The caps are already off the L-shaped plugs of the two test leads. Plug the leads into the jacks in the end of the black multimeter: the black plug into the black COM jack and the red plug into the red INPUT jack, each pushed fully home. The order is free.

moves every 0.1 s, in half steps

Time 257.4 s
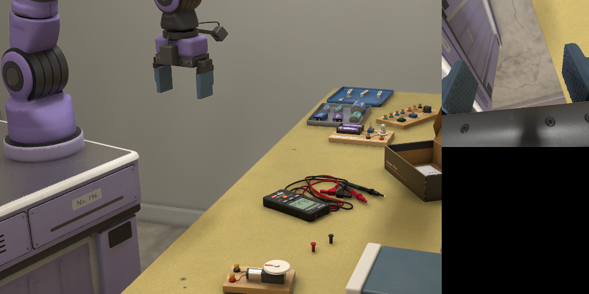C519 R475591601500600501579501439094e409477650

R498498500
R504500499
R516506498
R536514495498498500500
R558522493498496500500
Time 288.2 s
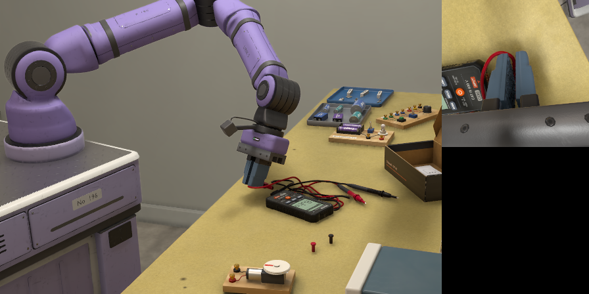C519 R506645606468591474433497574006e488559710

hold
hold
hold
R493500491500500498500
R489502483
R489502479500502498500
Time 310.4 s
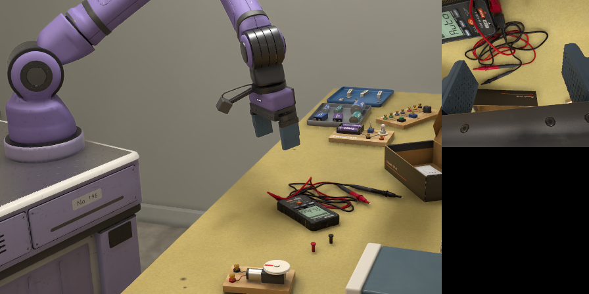C519 R520620606512599506454500589094e477523688

done
